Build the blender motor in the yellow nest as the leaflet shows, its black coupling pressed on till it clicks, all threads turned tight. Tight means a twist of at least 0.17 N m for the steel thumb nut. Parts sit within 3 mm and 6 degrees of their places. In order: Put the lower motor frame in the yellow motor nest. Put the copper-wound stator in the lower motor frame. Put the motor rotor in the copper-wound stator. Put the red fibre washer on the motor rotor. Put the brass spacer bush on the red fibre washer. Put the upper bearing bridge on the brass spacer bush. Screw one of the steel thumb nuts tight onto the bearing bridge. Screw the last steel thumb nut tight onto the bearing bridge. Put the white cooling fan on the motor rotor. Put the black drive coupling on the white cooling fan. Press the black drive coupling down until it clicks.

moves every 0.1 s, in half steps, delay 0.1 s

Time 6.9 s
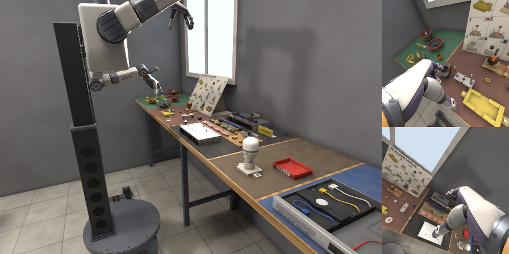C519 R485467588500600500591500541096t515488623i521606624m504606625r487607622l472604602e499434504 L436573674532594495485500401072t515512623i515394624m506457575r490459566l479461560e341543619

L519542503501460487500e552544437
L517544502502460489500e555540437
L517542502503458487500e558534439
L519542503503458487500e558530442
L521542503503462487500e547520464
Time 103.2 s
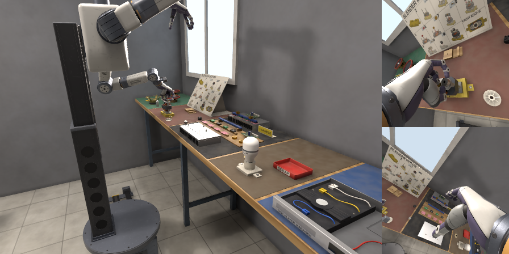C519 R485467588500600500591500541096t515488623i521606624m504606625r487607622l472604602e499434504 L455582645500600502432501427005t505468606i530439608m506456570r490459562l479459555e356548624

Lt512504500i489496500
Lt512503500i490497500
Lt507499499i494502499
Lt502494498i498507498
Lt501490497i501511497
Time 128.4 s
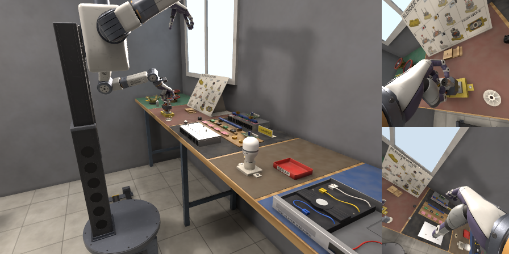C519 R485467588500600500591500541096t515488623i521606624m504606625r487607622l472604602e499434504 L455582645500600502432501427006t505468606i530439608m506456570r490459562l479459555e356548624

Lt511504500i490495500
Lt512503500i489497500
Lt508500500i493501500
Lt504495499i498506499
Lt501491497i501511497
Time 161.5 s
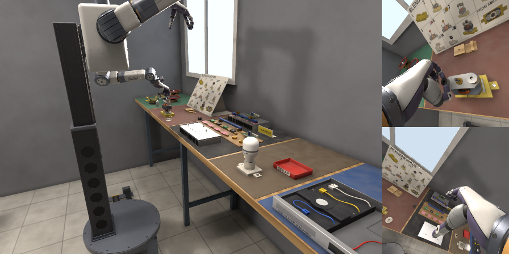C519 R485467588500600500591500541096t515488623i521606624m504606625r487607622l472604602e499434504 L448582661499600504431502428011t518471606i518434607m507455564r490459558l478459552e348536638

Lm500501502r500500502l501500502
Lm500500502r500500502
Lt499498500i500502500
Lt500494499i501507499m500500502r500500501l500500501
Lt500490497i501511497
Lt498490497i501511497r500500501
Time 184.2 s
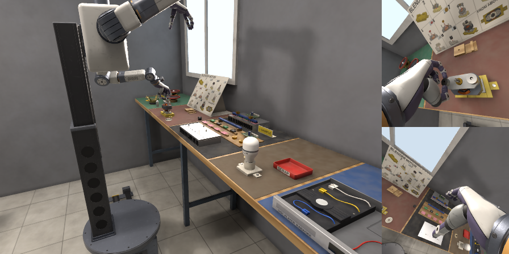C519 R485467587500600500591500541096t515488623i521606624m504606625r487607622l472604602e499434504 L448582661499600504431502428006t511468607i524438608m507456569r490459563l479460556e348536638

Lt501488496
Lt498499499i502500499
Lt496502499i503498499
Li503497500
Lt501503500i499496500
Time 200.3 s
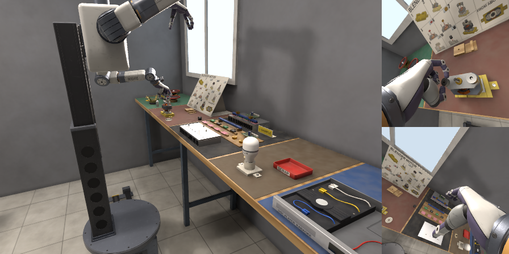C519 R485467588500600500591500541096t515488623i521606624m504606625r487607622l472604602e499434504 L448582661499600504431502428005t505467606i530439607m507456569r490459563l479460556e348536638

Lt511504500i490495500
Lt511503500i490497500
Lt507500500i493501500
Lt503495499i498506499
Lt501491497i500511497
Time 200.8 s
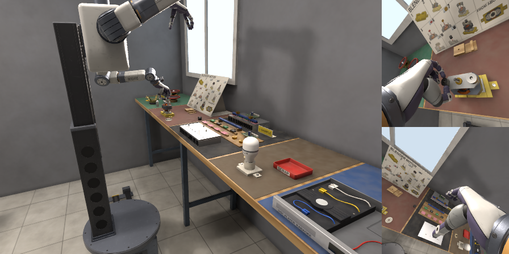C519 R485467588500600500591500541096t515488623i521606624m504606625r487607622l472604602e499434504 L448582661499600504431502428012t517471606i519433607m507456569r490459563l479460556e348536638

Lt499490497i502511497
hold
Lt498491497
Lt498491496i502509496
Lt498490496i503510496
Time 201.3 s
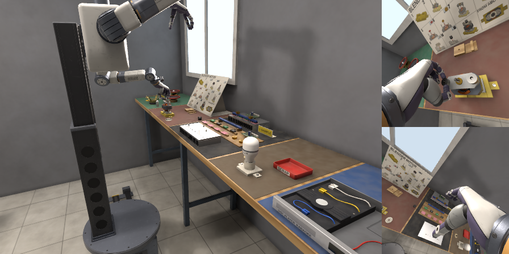C519 R485467588500600500591500541096t515488623i521606624m504606625r487607622l472604602e499434504 L448582661499600504431502428007t516469607i519437608m507456569r490459563l479460556e348536638

Lt498489496
Lt498489496i502510495
Lt499488496i501510496
Li500510496
Lt497498500i502502500
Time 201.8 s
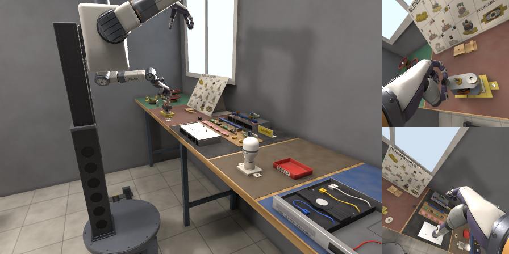C519 R485467587500600500591500541096t515488623i521606624m504606625r487607622l472604602e499434504 L448582661499600504431502428005t510467607i526439608m507456569r490459563l479460556e348536638

Lt497501499i502500499
Lt496503499i503497499
Lt499503499
Lt504503500i497495500
Lt509503500i492495500
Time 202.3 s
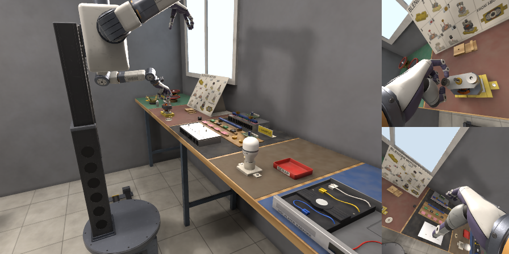C519 R485467588500600500591500541096t515488623i521606624m504606625r487607622l472604602e499434504 L448582661499600504431502428007t505468606i530438607m507456569r490459563l479460556e348536638

Lt511503500i489496500
Lt509501500i492499500
Lt505497499i496504499
Lt502492498i500510498
Lt501490497i501511497
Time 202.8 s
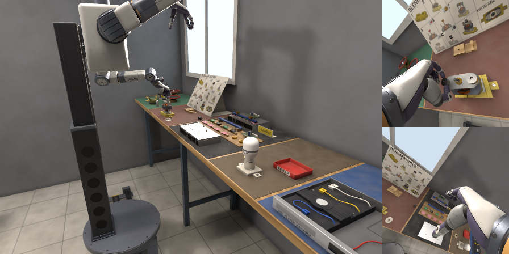C519 R485467588500600500591500541096t515488623i521606624m504606625r487607622l472604602e499434504 L448582661499600504431502428011t518471606i518434607m507456569r490459563l479460556e348536638

Lt498491497i501509497
Lt498491497i502509497
hold
Lt497491496i503510496
Lt497490496i503510496
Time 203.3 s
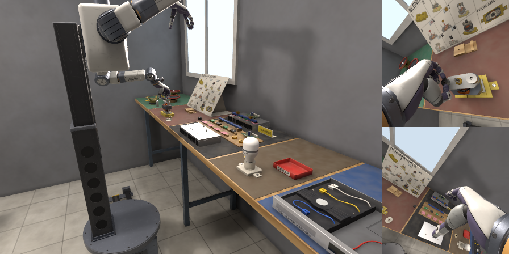C519 R485467587500600500591500541096t515488623i521606624m504606625r487607622l472604602e499434504 L448582661499600504431502428007t516469606i519437608m507456569r490459563l479460556e348536638

Lt497489496i503510496
Lt498488496i502511496
hold
Lt501488496
Lt498499500i502501500
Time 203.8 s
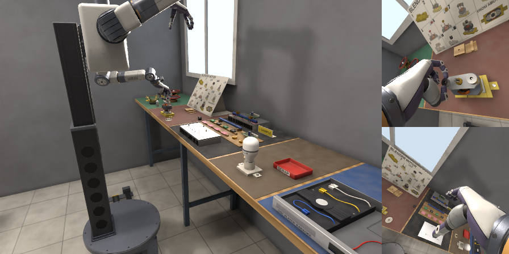C519 R485467587500600500591500541096t515488623i521606624m504606625r487607622l472604602e499434504 L448582661499600504431502428004t509467607i527440608m507456569r490459563l479460556e348536638

Lt496502499i503498499
Li503497500
Lt501503499i499495500
Lt508503500i494495500
Lt512503500i490496500
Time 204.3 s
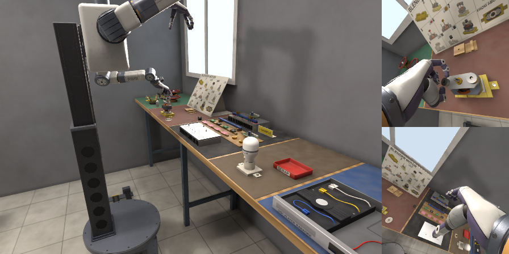C519 R485467588500600500591500541096t515488623i521606624m504606625r487607622l472604602e499434504 L448583661499600504431502428007t505468606i530437607m507456569r490459563l479460556e348536638

L500500500t510502500i490497500
Lt506499499i494502499
Lt502494498i498507498
Lt501491498i501511497
Lt499491498i502510497
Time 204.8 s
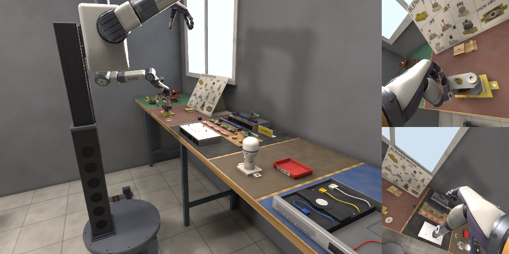C519 R485467588500600500591500541096t515488623i521606624m504606625r487607622l472604602e499434504 L448583661499600504431502428009t518470605i518436607m507456569r490459563l479460556e348536638

hold
Lt498491497
Li502509496
Lt497490496i503510496
Li503510496
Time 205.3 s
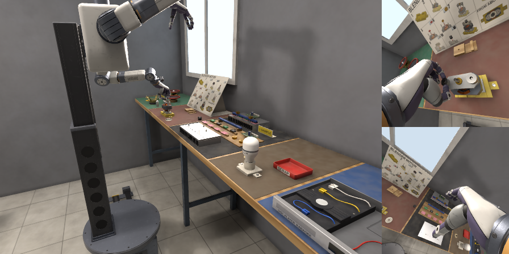C519 R485467587500600500591500541096t515488623i521606624m504606625r487607622l472604602e499434504 L448582661499600504431502428007t515469606i519437608m507456569r490459563l479460556e348536638

Lt498489496i503511496
Lt499488496
Lt500488496
Lt497498500i501502500
Lt497501499i503499499
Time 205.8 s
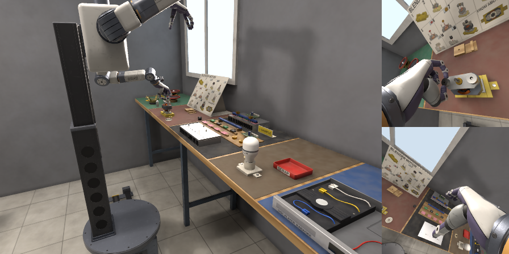C519 R485467587500600500591500541096t515488623i521606624m504606625r487607622l472604602e499434504 L448582661499600504431502428004t508467607i527440608m507456569r490459563l479460556e348536638

Lt496502499i503497499
Lt499503500i501496500
Lt505503500i496495501
Lt510504500i491496500
Lt512503500i490497500
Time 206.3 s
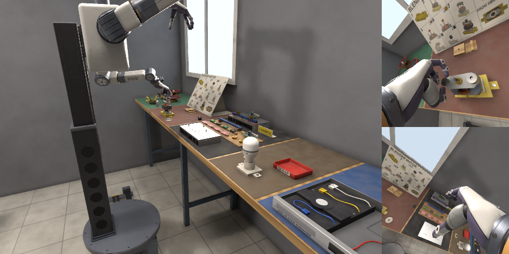C519 R485467588500600500591500541096t515488623i521606624m504606625r487607622l472604602e499434504 L448583661499600504431502428008t506469606i528436608m507456569r490459563l479460556e348536638

Lt508500500i493500500
Lt504496499i497505499
Lt501492497i500510497
Lt501490497i501511497
Lt499491497
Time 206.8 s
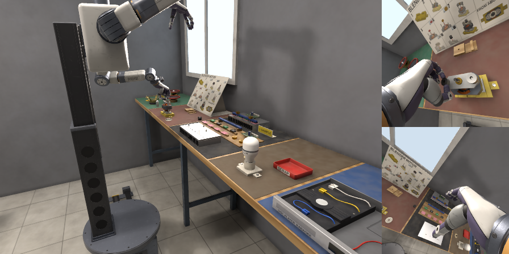C519 R485467588500600500591500541096t515488623i521606624m504606625r487607622l472604602e499434504 L448583661499600504431502428008t518469606i518437607m507456569r490459563l479460556e348536638

Lt498491497i502509496
Li503509496
Lt497490496
Lt497490496i503510496
Lt497489496
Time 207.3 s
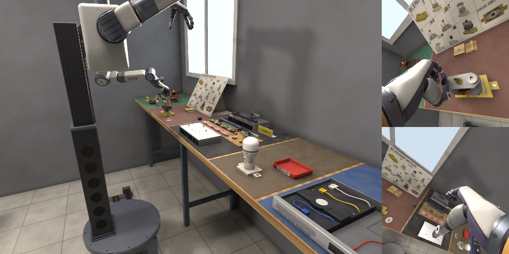C519 R485467588500600500591500541096t515488623i521606624m504606625r487607622l472604602e499434504 L448582661499600504431502428007t515469607i521437608m507456569r490459563l479460556e348536638

Li502511496
Lt500488496
Li499510496
Lt497500500i502500500
Lt496502499i503497499
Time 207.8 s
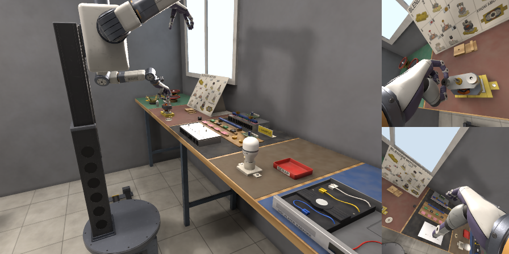C519 R485467587500600500591500541096t515488623i521606624m504606625r487607622l472604602e499434504 L448582661499600504431502428003t508466607i527440608m507456569r490459563l479460556e348536638

Lt498503499
Lt503503500i499496500
Lt508504500i493495500
Lt511503500i489496500
Lt510502500i491498500
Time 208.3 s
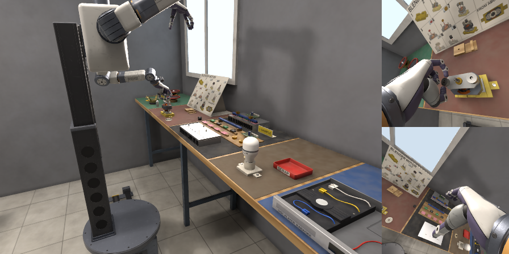C519 R485467588500600500591500541096t515488623i521606624m504606625r487607622l472604602e499434504 L448583661499600504431502428009t509470606i527435607m507456569r490459563l479460556e348536638

Lt505498499i495503499
Lt502493498i499508498
Lt501490497i501511497
Lt499491497i502510497
hold
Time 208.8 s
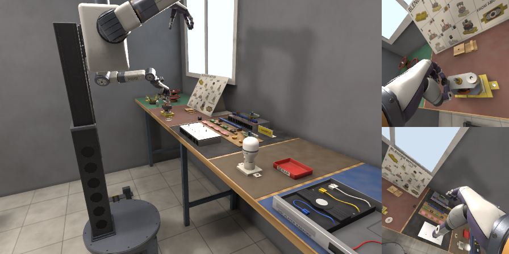C519 R485467588500600500591500541096t515488623i521606624m504606625r487607622l472604602e499434504 L448582661499600504431502428008t518469606i518437607m507456569r490459563l479460556e348536638

Lt498491497
Lt497491496i502509496
Lt497490496i503510496
Lt497489496i503510496
Lt498489496i503511496
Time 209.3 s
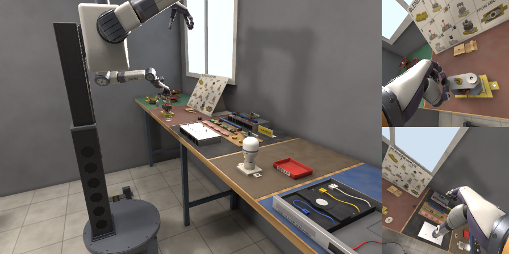C519 R485467587500600500591500541096t515488623i521606624m504606625r487607622l472604602e499434504 L448582661499600504431502428007t514469606i521437608m507456569r490459563l479460556e348536638

Lt499488496
hold
Lt498498500i502501500
Lt497501500i503498500
Lt497503499i503497500
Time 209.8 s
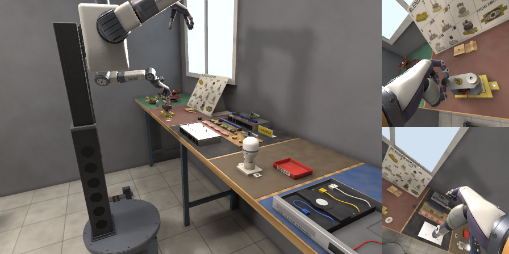C519 R485467587500600500591500541096t515488623i521606624m504606625r487607622l472604602e499434504 L448582661499600504431502428003t507466607i528440608m507456569r490459563l479460556e348536638

Lt501503499i500496500
Lt506503500i495495500
Lt510503500i490496500
Lt511503500i490497500
Lt507500499i493501499
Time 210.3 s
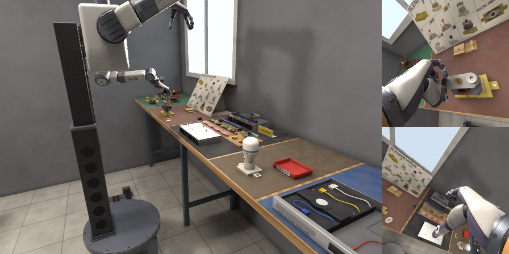C519 R485467588500600500591500541096t515488623i521606624m504606625r487607622l472604602e499434504 L448583661499600504431502428010t511470606i525434608m507456569r490459563l479460556e348536638

Lt503495499i497506499
Lt501491498i500511497
Lt499491498i502511497
hold
Lt498491497
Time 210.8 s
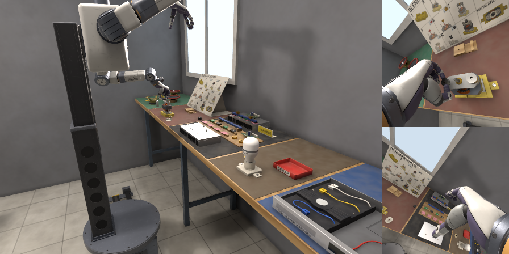C519 R485467588500600500591500541096t515488623i521606624m504606625r487607622l472604602e499434504 L448582661499600504431502428008t518469606i518437607m507456569r490459563l479460556e348536638

Lt498491496i503509496
Lt497490496
Li503510496
Lt498489496i502510496
Li501511496
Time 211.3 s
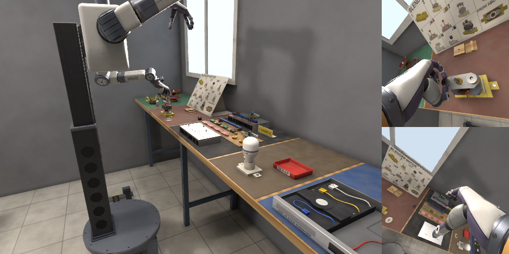C519 R485467588500600500591500541096t515488623i521606624m504606625r487607622l472604602e499434504 L448582661499600504431502428006t513468607i523438608m507456569r490459563l479460556e348536638

Lt499488496
Lt497498499i502502499
Lt497500499i503500499
Lt496502500i503497500
Lt498502500i501496500
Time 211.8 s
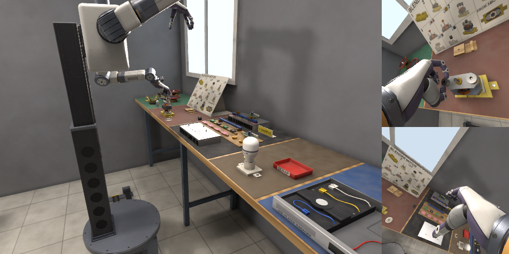C519 R485467587500600500591500541096t515488623i521606624m504606625r487607622l472604602e499434504 L448582661499600504431502428003t507466606i529440607m507456569r490459563l479460556e348536638

Lt504503500i497495500
Lt510504500i492495500
Lt512503500i490496500
Li492499500
Lt504497499i496505499
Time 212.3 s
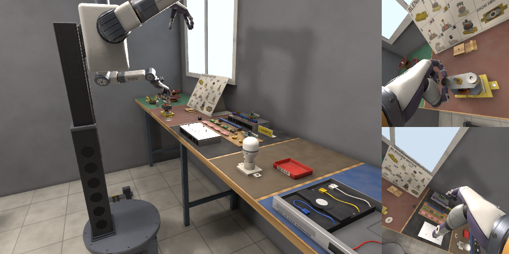C519 R485467588500600500591500541096t515488623i521606624m504606625r487607622l472604602e499434504 L448583661499600504431502428012t514471606i522433608m507456569r490459563l479460556e348536638

Lt502492498i499510498
Lt501490497i501511497
Lt499491497i501509497
Lt498491497i502509496
Li503509496
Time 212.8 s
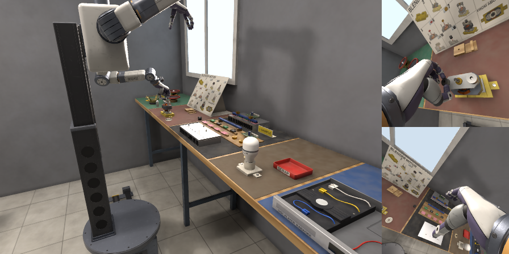C519 R485467588500600500591500541096t515488623i521606624m504606625r487607622l472604602e499434504 L448582661499600504431502428008t518469606i518437608m507456569r490459563l479460556e348536638

Lt497491496i503510496
Lt498490496i503510496
Lt498489496
L500502500t499489496i502511496
Lt500488496
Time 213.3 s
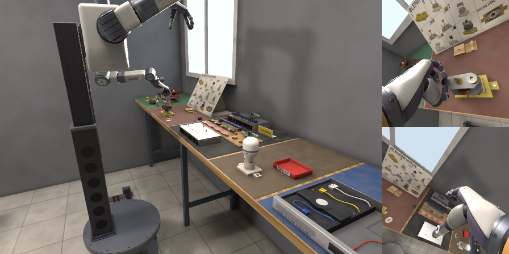C519 R485467588500600500591500541096t515488623i521606624m504606625r487607622l472604602e499434504 L448582661499600504431502428006t512468607i523438608m507456569r490459563l479460556e348536638

Lt501489496
Lt498499500i502500500
Lt497502499i503498499
Lt497503499i503497499
Lt501503500i499496500
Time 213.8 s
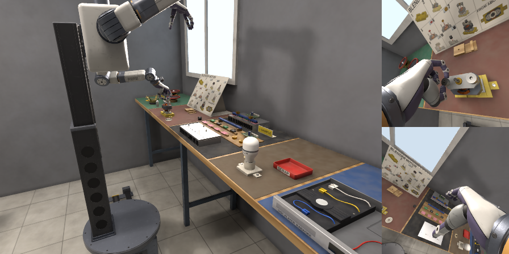C519 R485467587500600500591500541096t515488623i521606624m504606625r487607622l472604602e499434504 L448582661499600504431502428004t506466606i529440608m507456569r490459563l479460556e348536638

Lt507503500i494495500
Lt511503500i489495500
Lt510503500i490497500
Lt506499500i494502500
Lt503494498i499508498
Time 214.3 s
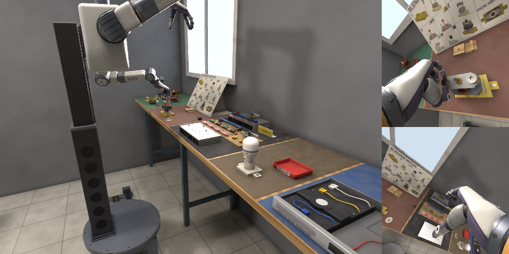C519 R485467588500600500591500541096t515488623i521606624m504606625r487607622l472604602e499434504 L448583661499600504431502428012t516471606i520433607m507456569r490459563l479460556e348536638

Lt501490497i501511497
Lt499491497i501510497
Li502509497
Lt498491497
Lt498491496i503509496
